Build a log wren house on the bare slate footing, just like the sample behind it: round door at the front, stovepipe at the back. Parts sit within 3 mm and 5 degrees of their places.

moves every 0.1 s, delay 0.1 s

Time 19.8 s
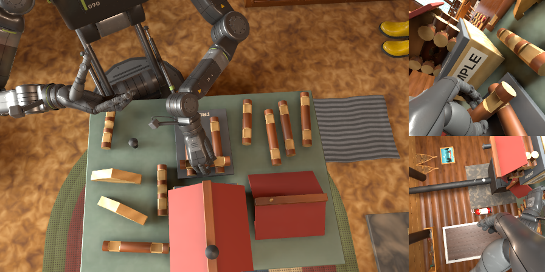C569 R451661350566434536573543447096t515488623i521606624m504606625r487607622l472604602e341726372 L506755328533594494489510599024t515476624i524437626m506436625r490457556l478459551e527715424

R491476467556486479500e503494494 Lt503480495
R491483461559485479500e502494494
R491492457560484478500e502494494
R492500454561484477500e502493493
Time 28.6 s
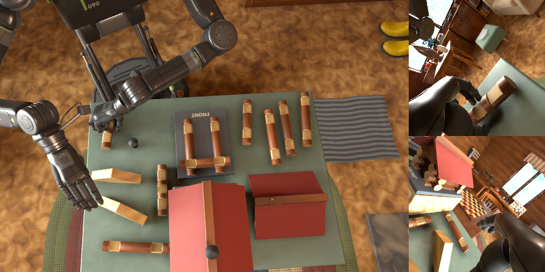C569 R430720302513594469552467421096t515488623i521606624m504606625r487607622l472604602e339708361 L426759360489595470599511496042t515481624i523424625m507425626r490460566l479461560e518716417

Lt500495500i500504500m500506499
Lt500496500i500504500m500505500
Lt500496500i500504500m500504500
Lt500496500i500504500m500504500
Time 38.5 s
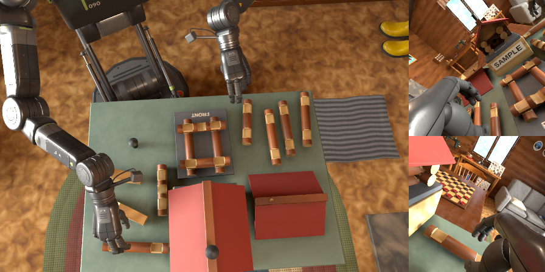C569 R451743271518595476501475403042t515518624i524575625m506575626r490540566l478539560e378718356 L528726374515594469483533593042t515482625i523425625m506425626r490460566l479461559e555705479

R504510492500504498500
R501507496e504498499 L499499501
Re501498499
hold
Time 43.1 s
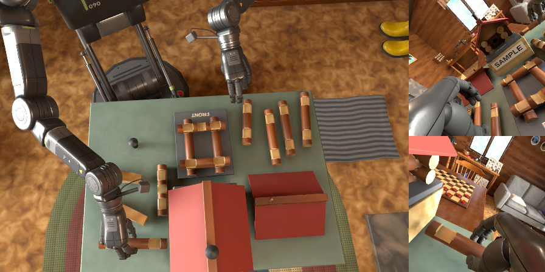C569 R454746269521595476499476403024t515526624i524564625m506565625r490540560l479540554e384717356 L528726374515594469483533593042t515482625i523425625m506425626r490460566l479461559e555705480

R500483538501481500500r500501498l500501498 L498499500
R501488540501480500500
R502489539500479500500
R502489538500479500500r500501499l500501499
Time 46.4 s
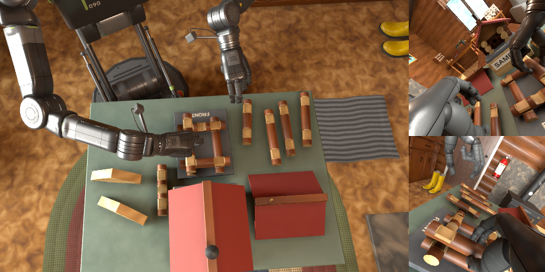C569 R494746343523595521597475507024t515526624i524564625m506565625r490542556l478542551e389720358 L528726374515594469483533593042t515482625i523425625m506425626r490460566l479461559e555705479

R499504501
R498504501t502518495i498491497m500492497
R498505500
R499505500
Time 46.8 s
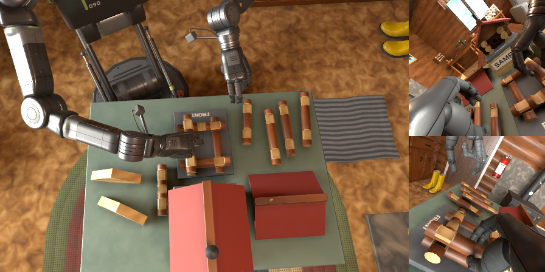C569 R494749343523595521596475507024t515526624i524564625m506565625r490542556l478542551e389721359 L528726374515594469483533593042t515482625i523425625m506425626r490460566l479461559e555705479

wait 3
Rt501508498i500496499m500496499
Rt500499500i500501500m500500501
Rm500501500
Rt500499500i500502500m500502500
Rt500498500i500502500m500502499
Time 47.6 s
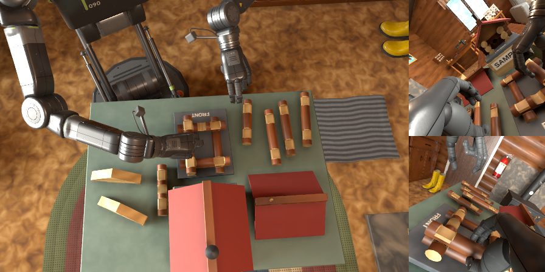C569 R494750343523595521596475507027t515524624i524566625m506567625r490542556l478542551e390722359 L528726374515594469483533593042t515482625i523425625m506425626r490460566l479461559e555705479

Rt500497500i500503500m500503500
Rt500493500i500508500m500507500r500499504l500499501
Rt500495500m500507500l501498505
Rt500497500r500497505l500499504
Ri500502500r500499505l500500505
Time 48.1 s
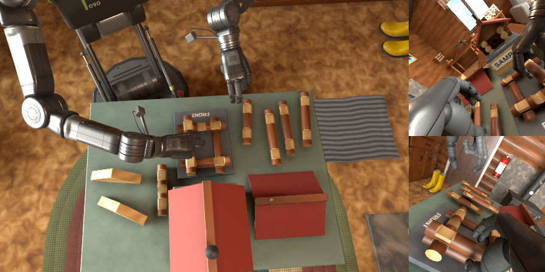C569 R494750343523595521597475507040t515518624i524573625m507573625r490541559l478540552e390722359 L528726374515594469483533593042t515482625i523425625m506425626r490460566l479461559e555705479

R498492500r500499505l500499504
R497482499r500501503l501499504
R496470498r500500502
R496462498e498482489
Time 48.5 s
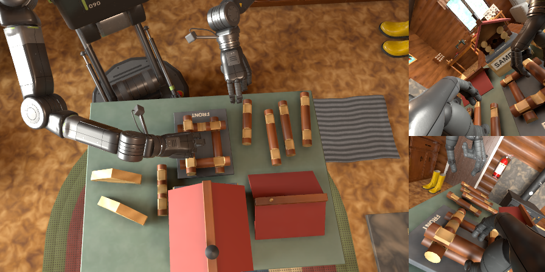C569 R494747342524595521596475507042t515518624i524575625m507575625r490540565l478539558e389721359 L528726374515594469483533593042t515482625i523425625m506425626r490460566l479461559e555705479

R496463497
R497470498
R497482499
R498492500
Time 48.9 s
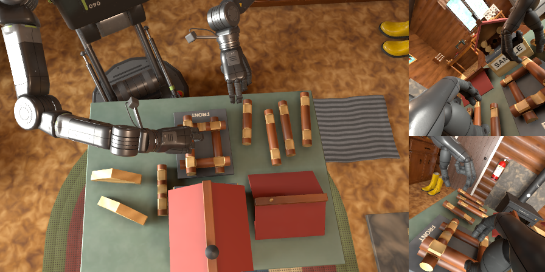C569 R492733341524595521596475507042t515518624i524575625m507575625r490540566l479539559e389714355 L528726374515594469483533593042t515482625i523425625m506425626r490460566l479461559e555705479

hold
hold
hold
B500502499
B502507497
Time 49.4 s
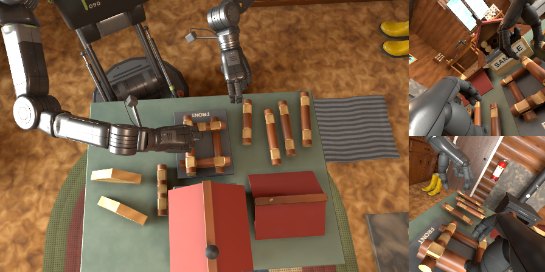C569 R492732341523595521597475507042t515518624i524575625m507575625r490540566l479539559e389714354 L528726374515594469483533593042t515482625i523425625m506425626r490460566l479461559e555705479

B503515493
B505523489
B506531485
L502499502 B508538482
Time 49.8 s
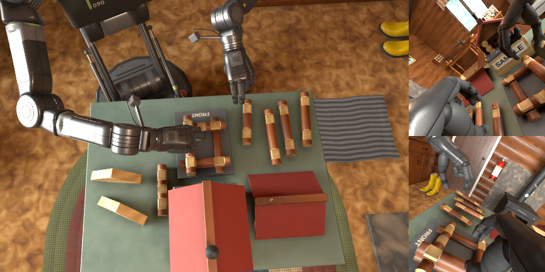C569 R495732341524595521597474505042t515518624i524575625m507575625r490540566l479539559e392714357 L531725373515594469485533593042t515482625i523425625m506425626r490460566l479461559e561705478

B510544479
B511549477
B512554474
B513558472
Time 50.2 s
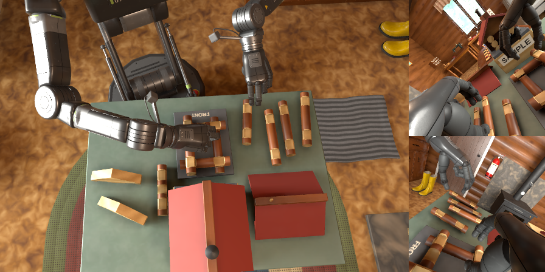C569 R506732342525595520597474499042t515518624i524575625m507575625r490540566l479539559e404714363 L544725372513594468490533594042t515482625i523425625m506425626r490460566l479461559e580705474

B514561471
B515565469
B516566468
B516567468
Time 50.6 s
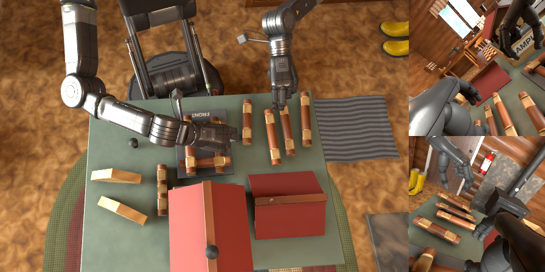C569 R521732341527595517596474491042t515518624i524575625m507575625r490540566l479539559e422714371 L562725368510594467498533594042t515482625i523425625m506425626r490460566l479461559e606705467

B515566468
B515566468
B515564469
B514561471
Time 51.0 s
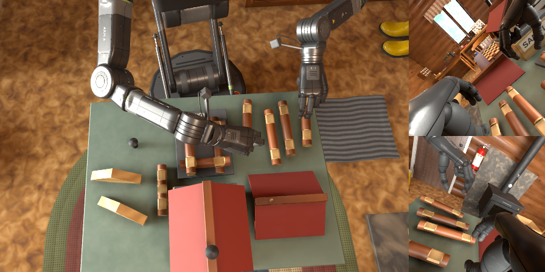C569 R538732338528595515595475481042t515518624i524575625m507575625r490540566l479539559e442714378 L581726361507594467507533594042t515482625i523425625m506425626r490460566l479461559e634705455

B513557473
B511552475
B510546478
B509541480
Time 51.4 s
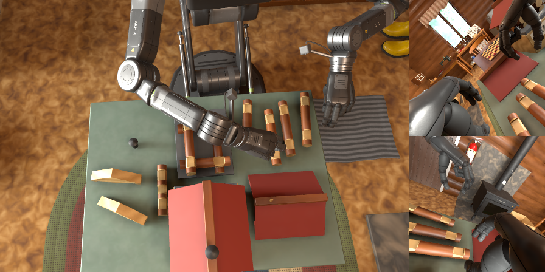C569 R553732335529595512593475474042t515518624i524575625m507575625r490540566l479539559e459714382 L598726354504594466515533593042t515482625i523425625m506425626r490460566l479461559e658705444

B508534484
B506528487
B504521490
B502513493
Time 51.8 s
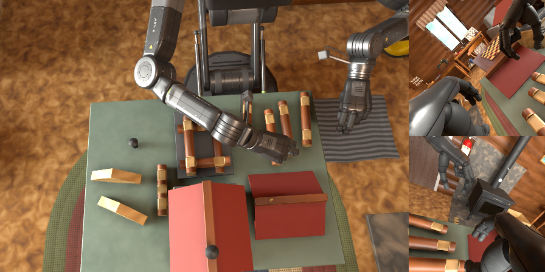C569 R561732332530595511592475469042t515518624i524575625m507575625r490540566l479539559e470714384 L607726349502594466520533592042t515482625i523425625m506425626r490460566l479461559e672705435

hold
hold
hold
hold
